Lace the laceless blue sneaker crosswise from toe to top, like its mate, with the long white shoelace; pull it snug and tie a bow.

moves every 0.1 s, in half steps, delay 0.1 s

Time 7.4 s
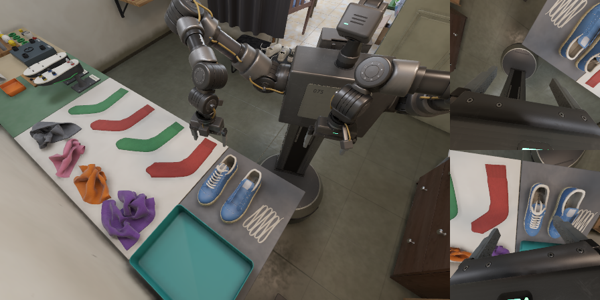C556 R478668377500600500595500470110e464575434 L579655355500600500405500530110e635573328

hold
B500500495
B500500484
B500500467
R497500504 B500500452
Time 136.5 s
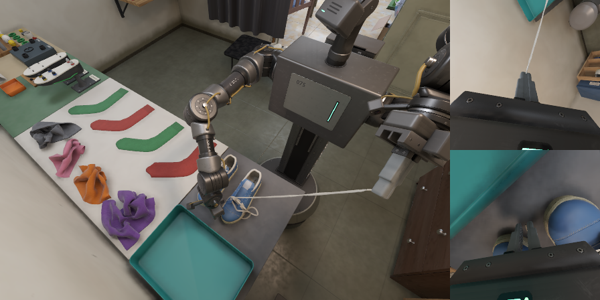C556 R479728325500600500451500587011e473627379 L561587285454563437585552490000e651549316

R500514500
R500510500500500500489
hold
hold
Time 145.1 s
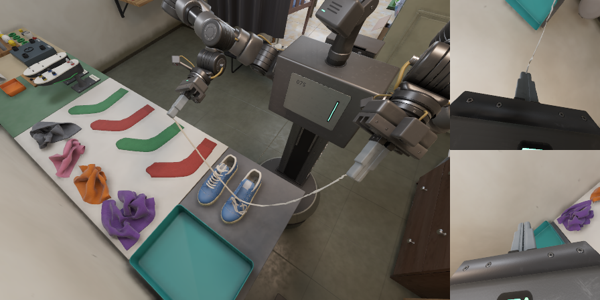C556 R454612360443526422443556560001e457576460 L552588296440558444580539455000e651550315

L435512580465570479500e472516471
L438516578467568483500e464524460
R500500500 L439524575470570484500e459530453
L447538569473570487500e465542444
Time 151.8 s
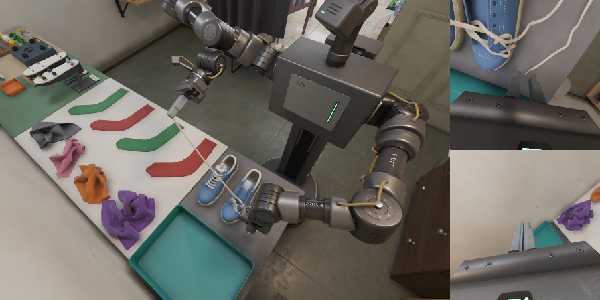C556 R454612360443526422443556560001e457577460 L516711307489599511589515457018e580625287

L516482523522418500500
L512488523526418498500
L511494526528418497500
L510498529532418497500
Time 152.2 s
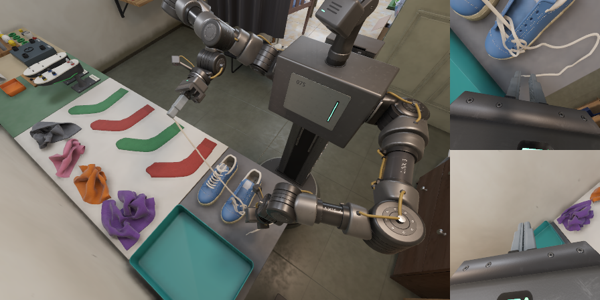C556 R454612360443526422443556560001e457576460 L518707311481597517598517513018e589629282

L510500529530422498500e538540483
L508500525528430497500e538530486
L506500521526438498500
L504500518520454499500
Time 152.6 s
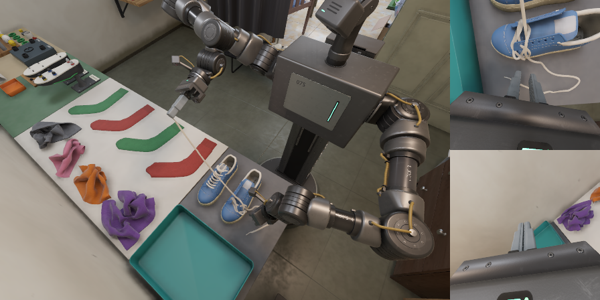C556 R454612360443526422443556560001e457576460 L520706317471593523577508563018e596637278

L504500512513466500500
L501500506506482499500
hold
hold
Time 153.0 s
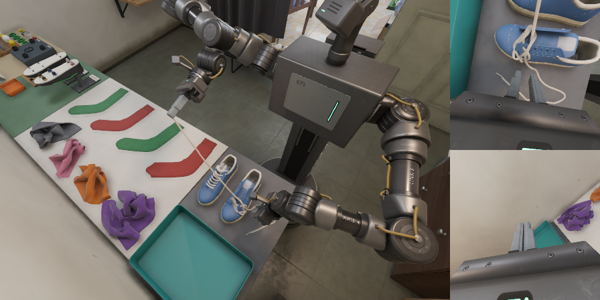C556 R454612360443526422443556560001e457576460 L521706319465591525559501581018e600641277

hold
hold
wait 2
L496508500498500496503
L490520498494500492500
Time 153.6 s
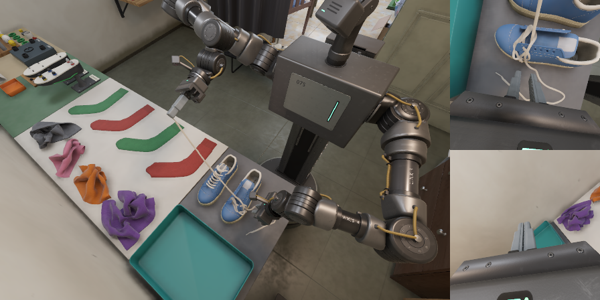C556 R454612360443526422443556560001e457576460 L521706319466591525559500581018e600641277

L482534496491500487500
L477544494487500484500
L476546496487500484500
L479544499489500487500
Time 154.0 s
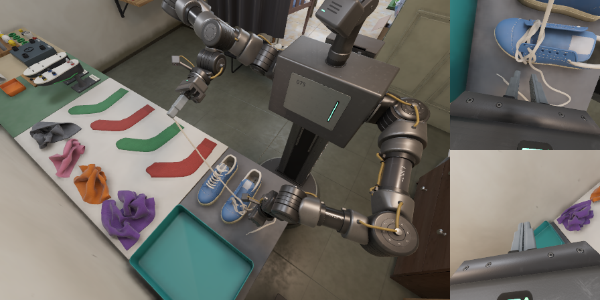C556 R454612360443526422443556560001e457576460 L517713318474595519559500581021e592641281

L487538500494500492500
L491534504
L491526509
L491518509
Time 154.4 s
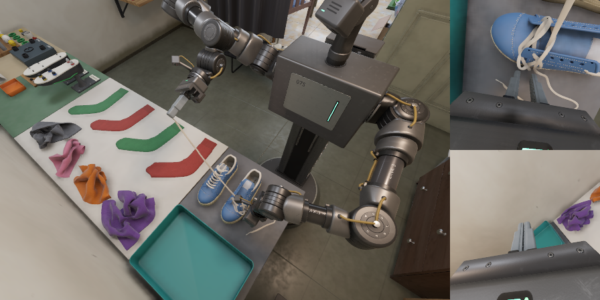C556 R454612360443526422443556560001e457576460 L514721319479597516559500580021e584643286

L490508507
L492506506
L496502504
hold
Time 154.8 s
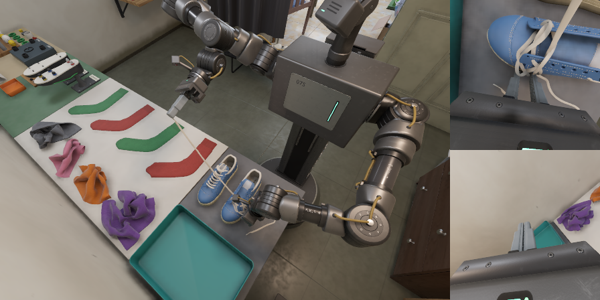C556 R454612360443526422443556560001e457576460 L513723320479597515559500581021e582645287

hold
L500498500500500500479
hold
hold
L500500500
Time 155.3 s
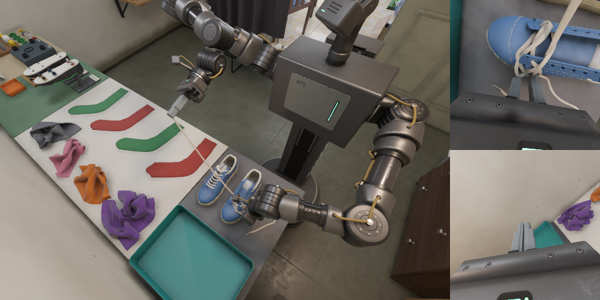C556 R454612360443526422443556560001e457576460 L513723320479597515559500581009e582645287

hold
hold
hold
L500500500
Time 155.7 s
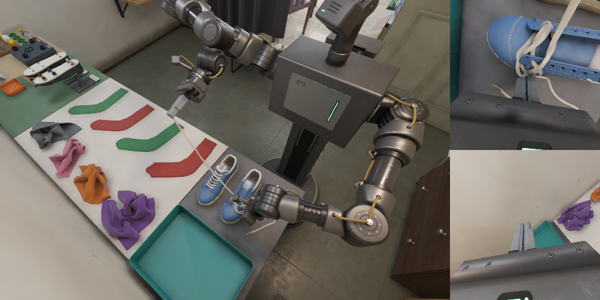C556 R454612360443526422443556560001e457576460 L513723320479597515559500581001e582645287

hold
R502502499
R504506498e509486496
R509514496e514478488
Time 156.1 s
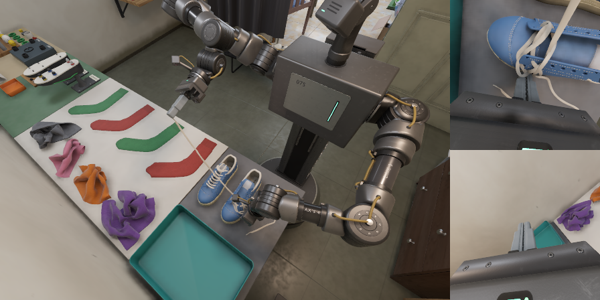C556 R454612360443526422443557560001e457576460 L513723320479597515559500581001e582645287

R511516495e515476481
R514520493e511482472 L500498496
R512522492e509484469 L497496490
R510520493e515480472 L496496482
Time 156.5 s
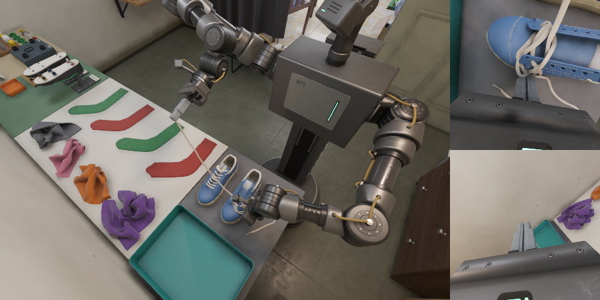C556 R456615359443526422443557560001e460572457 L513723320479597515559500581001e582645287

R508514494e520474481 L493494477
Re518480491 L490490471
R503502501 L487488470
L481486471
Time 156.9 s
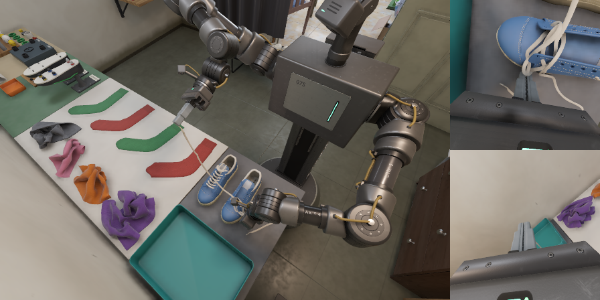C556 R457619358443526422443556560001e463568453 L511721316479597516559500580001e582643287

L477484476
L475480481
L478478487
L481474494
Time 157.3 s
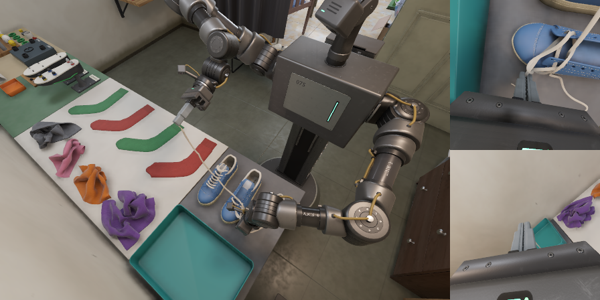C556 R457619358443526422443557560001e463568453 L507718311479597516559500581001e580641288

L486470498
L488468504e491468504
L491472504e493470504
L495480507e490472503
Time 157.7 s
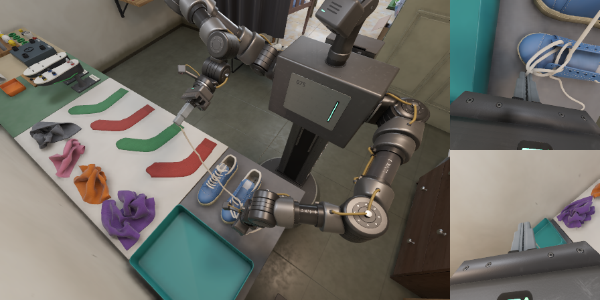C556 R457619358443526422443556560001e463568453 L504713310479597515559500581001e577636289

L496486504e493478504
hold
hold
hold
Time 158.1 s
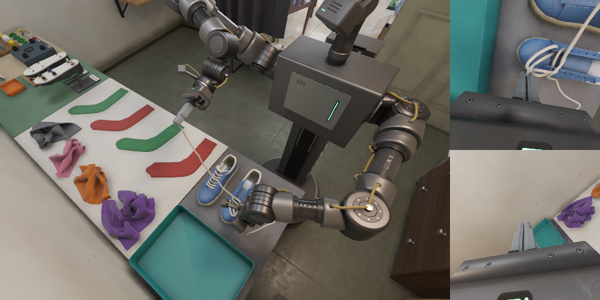C556 R457618358443526422443556560001e463568453 L503710311479597515559500581001e576632290

hold
hold
hold
hold
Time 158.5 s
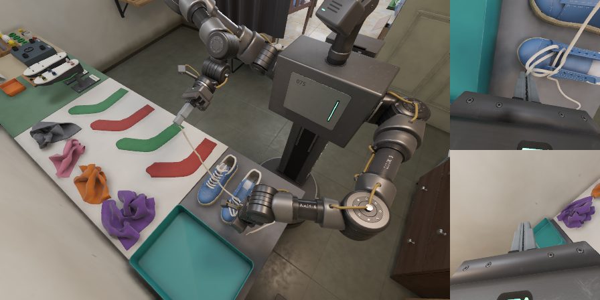C556 R457619358443526422443556560001e462568452 L503710311479597515559500581001e576632290

R501498502
hold
hold
hold
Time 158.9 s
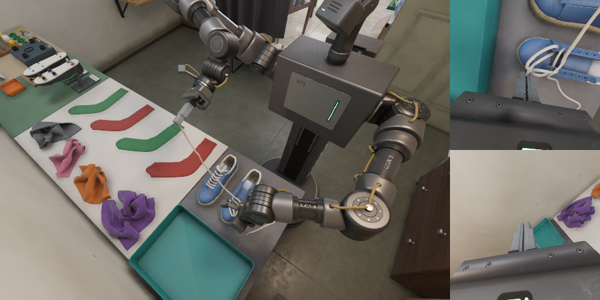C556 R457618358443526422443556560001e463568453 L503710311479597515559500581001e576632290

hold
hold
hold
hold
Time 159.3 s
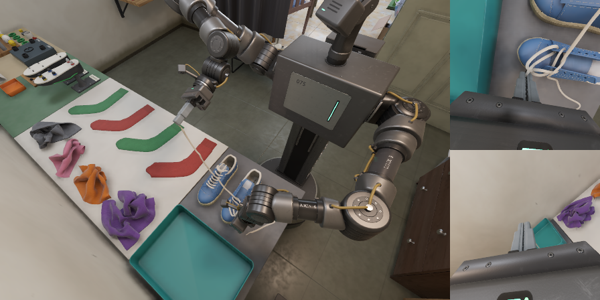C556 R457618358443526422443556560001e463568453 L503710311479597515559500581001e576632290

hold
hold
hold
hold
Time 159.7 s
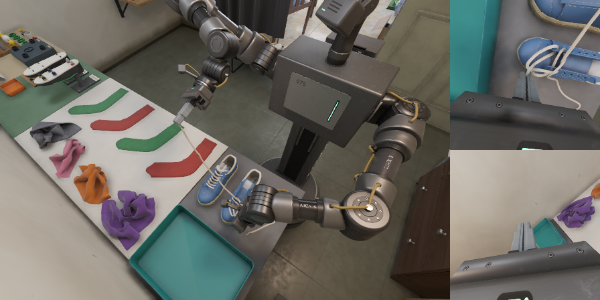C556 R457618358443526422443556560001e463568453 L503710311479597515559500581001e576632290

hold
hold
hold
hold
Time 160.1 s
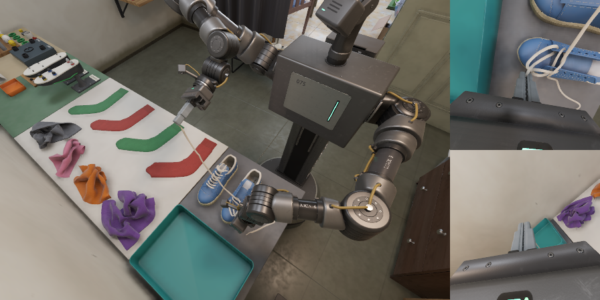C556 R457618358443526422443556560001e463568453 L503710311479597515559500581001e576632290

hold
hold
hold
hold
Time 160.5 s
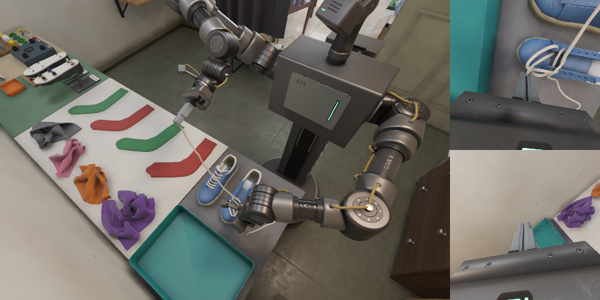C556 R457618358443526422443556560001e463568453 L503710311479597515559500581001e576632290

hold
L502494504
L504488507
L506478513
